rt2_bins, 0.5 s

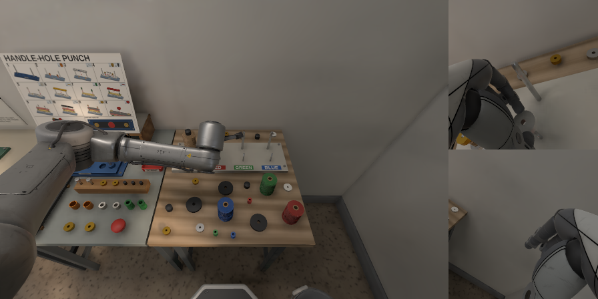R 435 -517 452, 0 0 -100, 100 0 0, 71, tips 9 -10 133, 17 108 136, 6 47 80, -11 44 72. L 632 32 78, 4 -12 -99, -94 -34 0, 14, tips 16 -30 122, 18 -72 123, 7 -47 73, -11 -45 65. Base. Head 0 48. Camera 133 -3 649, 67 0 -74, 0 -100 0

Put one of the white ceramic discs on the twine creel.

0 128 128 128 128 128 128 79 128 128 128 128 128 128 128 128 128 128 128 128 129 128 116 128 128 128 229 128 128 128 128 128 128 128 128 128 128 128 128 128 128 128 128 128
